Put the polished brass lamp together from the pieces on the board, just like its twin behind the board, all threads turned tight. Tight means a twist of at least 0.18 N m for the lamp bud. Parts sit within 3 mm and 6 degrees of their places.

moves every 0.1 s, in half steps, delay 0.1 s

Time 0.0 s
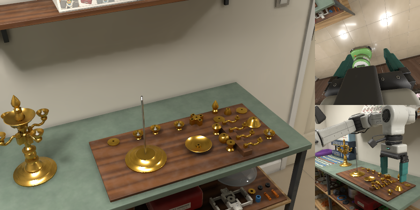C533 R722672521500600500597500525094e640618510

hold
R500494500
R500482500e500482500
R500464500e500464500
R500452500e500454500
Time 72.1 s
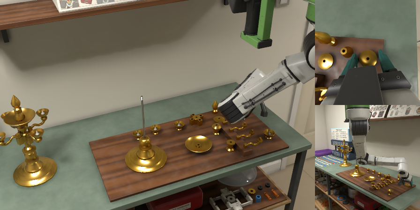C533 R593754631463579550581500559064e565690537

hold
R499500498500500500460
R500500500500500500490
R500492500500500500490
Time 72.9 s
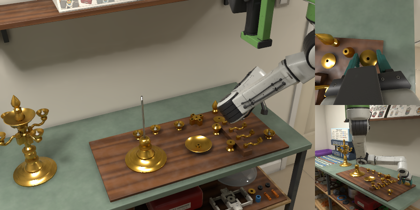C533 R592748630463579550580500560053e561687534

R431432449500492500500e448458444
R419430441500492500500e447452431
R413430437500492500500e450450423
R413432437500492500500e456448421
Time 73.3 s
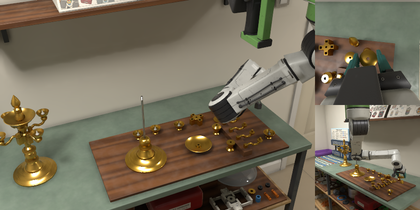C533 R577734619461579548577500563053e551678521

R413432437500492500500e462444420
R413430437500492500500e468440418
R415430436500492500500e474438418
R415432436500492500500e480436417
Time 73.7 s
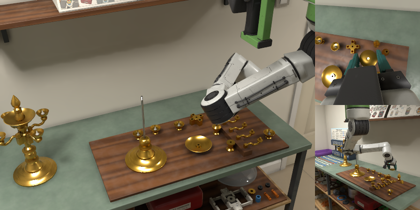C533 R559720606458579546574500568053e543665503

R415432436500492500500
R415432436500494500500
R416432435500494500500
R414432434498494501500e506434422
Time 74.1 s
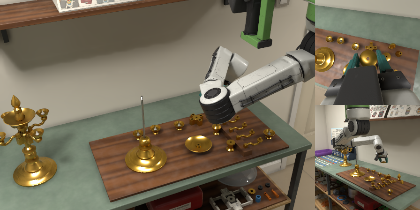C533 R540705592456579543570499571053e542652485

R414432434498494501500e510430424
R414434434501494502500e517436428
R412438435501494502500e522442432
R409442434500494500500e524448442
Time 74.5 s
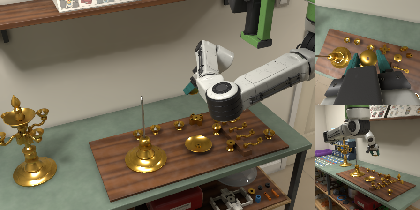C533 R522691578454579541567500574053e545638469

R409444432e527456445
R408450430500496500500e526462454
R406454431500496500500e524470459
R404458432e521476467
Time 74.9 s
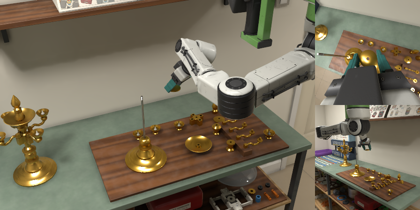C533 R503680564453579539564500576053e551630459

R403462430501496502500e518486475
R410466436e513492484
R426474447e506498493
R446484460500498500500e500498500
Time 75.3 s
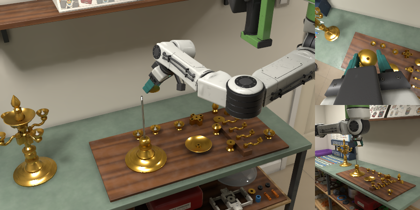C533 R483673550452579539563500578053e553628456

R468494476
R485496489
hold
hold
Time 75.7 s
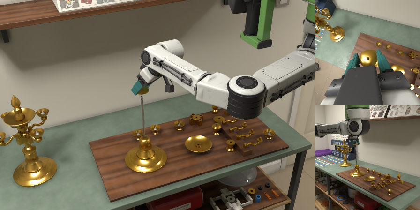C533 R477671545452579539562500578053e553628456

hold
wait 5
R500500500
R500504500
R500508500
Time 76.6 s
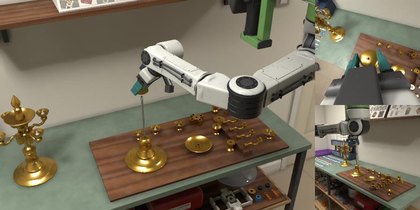C533 R477672545452579538562500578053e553628456

R500510500
R500510500
R500510500
R502510499
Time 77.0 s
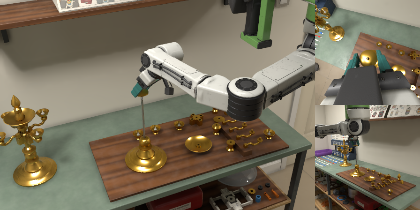C533 R477674545452579538562500578053e553630456

R502510499
R500512500
R500512500
R501510502
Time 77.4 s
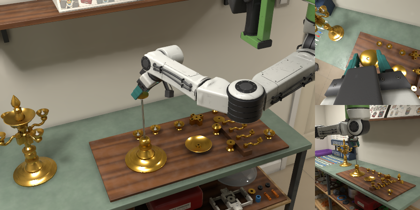C533 R477677545452579538562500578053e553632456

R502510499
R502510499
R500510500e500498500
R500510500
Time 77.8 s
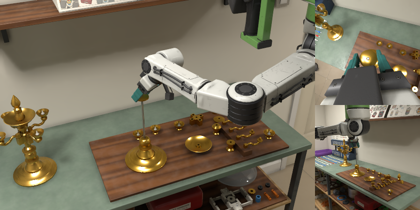C533 R477679545452579538562500578053e554633456

R500510500
R502508499
hold
hold
